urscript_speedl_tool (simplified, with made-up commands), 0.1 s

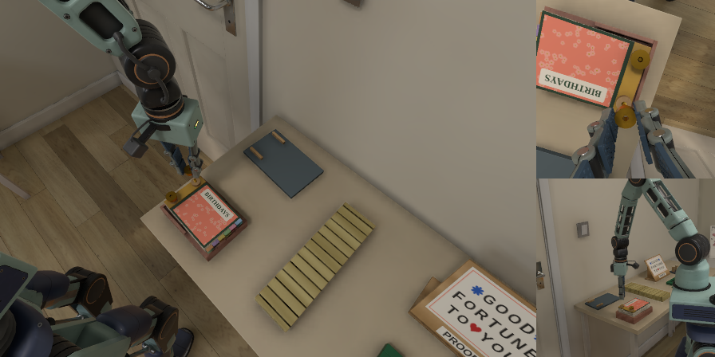R -163 540 353, -1 100 1, -98 -1 22, 22. Base. Camera 676, 1 86 52, 100 -2 0

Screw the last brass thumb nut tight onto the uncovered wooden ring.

speedl(in_tool([0.002, 0.004, 0.001, -0.01, -0.03, -2.00]), a=5)
rq_move(224)
set_base([0.000, 0.000, 0.00])
